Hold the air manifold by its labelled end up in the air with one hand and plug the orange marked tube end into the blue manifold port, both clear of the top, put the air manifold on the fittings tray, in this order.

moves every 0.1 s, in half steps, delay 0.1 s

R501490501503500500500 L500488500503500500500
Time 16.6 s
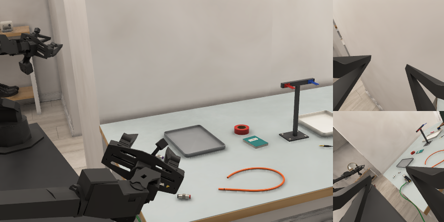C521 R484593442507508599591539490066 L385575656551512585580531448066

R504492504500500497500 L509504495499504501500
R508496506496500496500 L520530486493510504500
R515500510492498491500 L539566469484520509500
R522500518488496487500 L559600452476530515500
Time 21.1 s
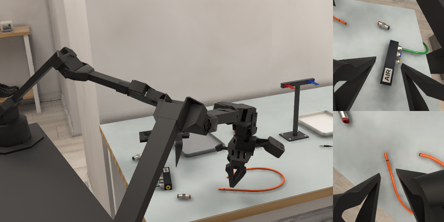C521 R536652498492600501515500599030 L492648519507578437401499489048

R507498502
L503494497
hold
hold
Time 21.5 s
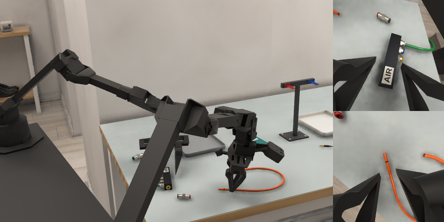C521 R536655498491600501515501599030 L491653519506578438401498488048

R504486510 L502490496500502497500
R501486521506502497500 L499498493502504496500
R497490523507500496500 L497502491503506497500
R494492520506500497500 L497502489
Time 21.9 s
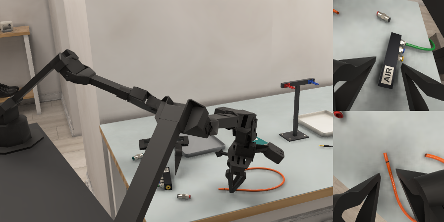C521 R536655498491600500516501599030 L491654519506578438401498488048

R493494515 L499496487500504497500
R493494510
L502490487
R496490507501500499470 L502490487497502497460
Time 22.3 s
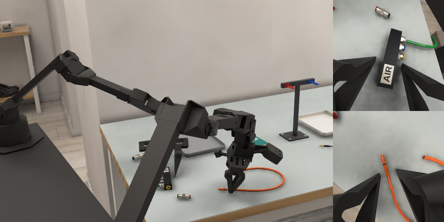C521 R536656499492600501515500599031 L491655519505579439401498489048

L502490487497502497460
L500490486497504497470
hold
hold
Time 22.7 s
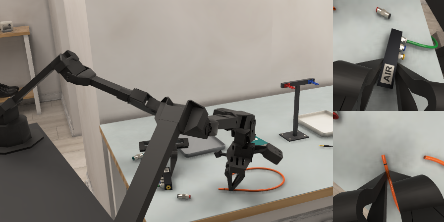C521 R536656499491600501516501599005 L491655519505578438401498489022

hold
R503456509510496496500 L500452497497500497500
R505424509514492495500 L498418507494496494500
R507394504520486495500 L497390511493494496500
R507366502523482495500 L504366516490490493500
R509356497526476495500 L509358516489488491500
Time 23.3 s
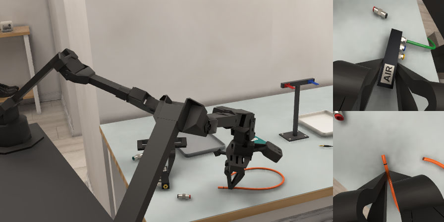C521 R535651499492600504510497599005 L489651520504578438401496489022

R507354490527472494500 L508366517489488491500
R503352480526464492500 L508378514490488493500
R498350469526458489500 L507386513490490493500
R491350456524448488500 L508400512492490491500
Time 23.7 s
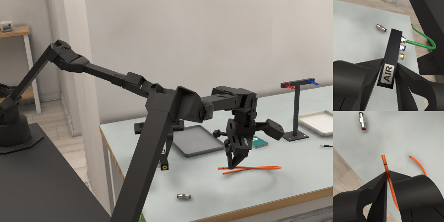C521 R535634497492599513492487599005 L488639522507576435402495483022

R482354446524440485500 L511410512492490491500
R471360437523434484500 L511424512495488491500
R461364432523428481500 L511434512495488491500
R451372431520420478500 L512442510496488490500
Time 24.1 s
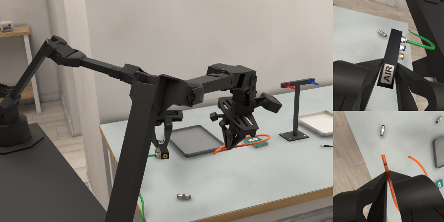C521 R532616488492598519458479588005 L489633524510575434402494479022

R444380435519414474500 L512446510496490490500
R434390442516410471500 L513448507497490489500
R422400453516406468500 L513446505497490489500
R409412468515404466500 L514444503497490489500
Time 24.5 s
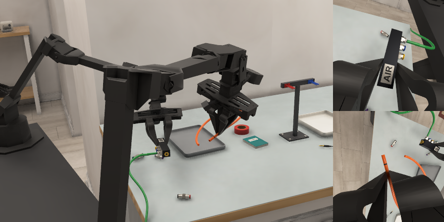C521 R522600478495597524416483551005 L489633525513575435403495475022

R401424483515402466500 L514438500497488489500
R398436497514402465500 L517430498497488489500
R394446510514402465500 L520422495497488489500
R386452525514402462500 L520416492497490489500
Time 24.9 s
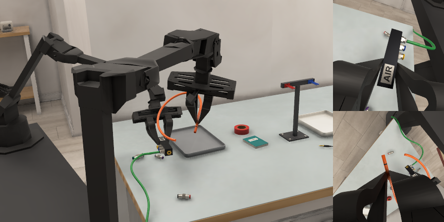C521 R509593476497596526400496505005 L490631525517575436405496470022

R380458539515402464500 L522410488496490487500
R378472552514402465500 L523402484498490486500
R380486559512404466500 L523398481498490486500
R384494566512408466500 L522394479498490486500
